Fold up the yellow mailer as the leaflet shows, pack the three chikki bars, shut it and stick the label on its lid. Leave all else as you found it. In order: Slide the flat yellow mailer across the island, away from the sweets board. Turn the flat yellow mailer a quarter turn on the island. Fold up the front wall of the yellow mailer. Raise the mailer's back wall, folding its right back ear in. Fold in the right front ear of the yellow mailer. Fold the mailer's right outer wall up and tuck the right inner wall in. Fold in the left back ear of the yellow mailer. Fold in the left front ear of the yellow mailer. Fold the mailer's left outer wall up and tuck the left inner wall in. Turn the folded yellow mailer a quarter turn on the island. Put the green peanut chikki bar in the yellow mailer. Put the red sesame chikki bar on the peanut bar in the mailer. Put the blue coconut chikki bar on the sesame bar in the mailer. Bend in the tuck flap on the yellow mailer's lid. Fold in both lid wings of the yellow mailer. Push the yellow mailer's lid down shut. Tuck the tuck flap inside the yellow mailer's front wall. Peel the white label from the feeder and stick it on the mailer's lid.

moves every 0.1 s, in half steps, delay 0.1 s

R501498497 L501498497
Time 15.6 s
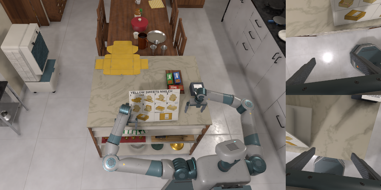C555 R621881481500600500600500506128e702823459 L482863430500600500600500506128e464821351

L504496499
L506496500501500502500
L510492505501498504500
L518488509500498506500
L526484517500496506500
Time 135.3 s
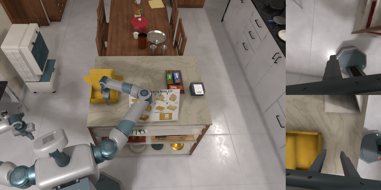C555 R440873496500600500496500400050e514796457 L311863406500600501594500535000e245796353

B472431558
B472432558
B472433557
B473434556
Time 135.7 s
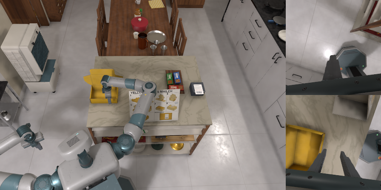C555 R442873499500600500516500401050e522796473 L334863386500600500585500552000e276796323

B474435555
B474437553
B475439551
B476442549
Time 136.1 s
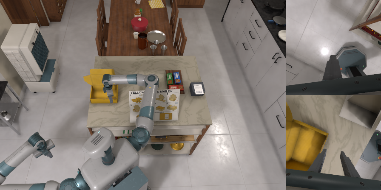C555 R444873502500600500530500405050e527796490 L353863374500600500577500564000e309796301

B477445547
B478448545
B479451542
B481455538
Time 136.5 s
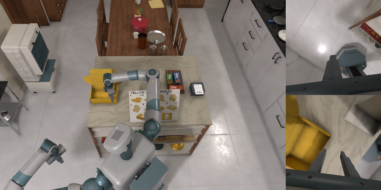C555 R444873505500600500545500411050e529796504 L376863364500600500565500576000e340796286

B482459534
B484464531
B486468528
B488472524
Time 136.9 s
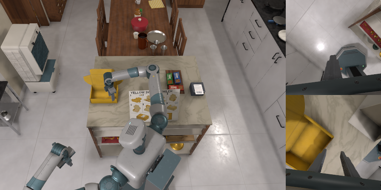C555 R445873507500600500554500416050e529796516 L391863359499600500557500582000e365796278

B490477520
B492482516
B494486512
B496491507
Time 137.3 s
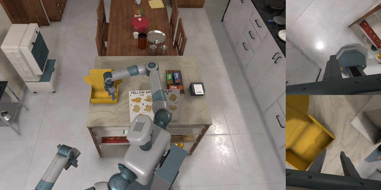C555 R445873508500600500558500419050e528796522 L399863358499600500553500585000e380796275

hold
hold
hold
hold
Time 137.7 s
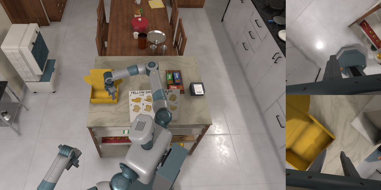C555 R445873508500600500559500420050e528796523 L401863357500600500552500586000e383796274

hold
hold
hold
hold
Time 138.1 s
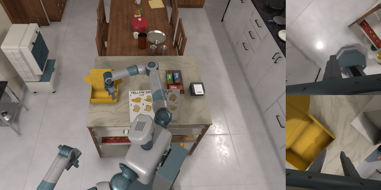C555 R445873508500600500559500420050e528796523 L401863357500600500552500586000e383796274

hold
R527488519500516500500
R551476541500532500518
R570466558500544500500
R579464563500548500500
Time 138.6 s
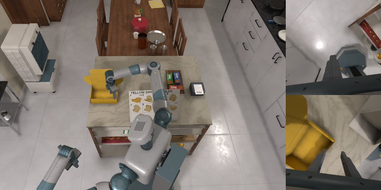C555 R448871511501600500553500415053e532795524 L400863357500600500552500586000e383796274

R579466563500548500500
R579466565500548500500
R579470563500548500500
R583472564500548500500
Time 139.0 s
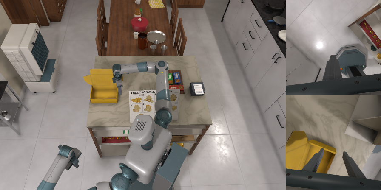C555 R462865523500600500525500403068e546795525 L401863357500600500552500586000e383796274

R589478564502550499500e577494492
R594484565502550499500
R599494563502550499500
R605502561500548500500
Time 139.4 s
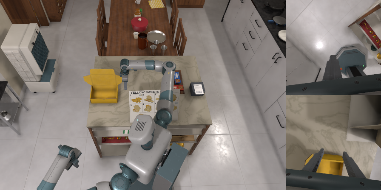C555 R477862534500600500497500400068e560794523 L401863357500600500552500586000e383796274

R613512561499548498500
R620520563499548498500
R624526562500548500500
R624528562502548499500
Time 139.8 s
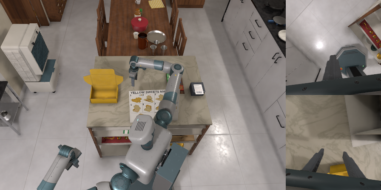C555 R496865544500600499469499405068e575797520 L401863357500600500552500586000e383796274

R624528560502548499500
R624530560502546499500
R625530559500546500500
R625530559500546500500
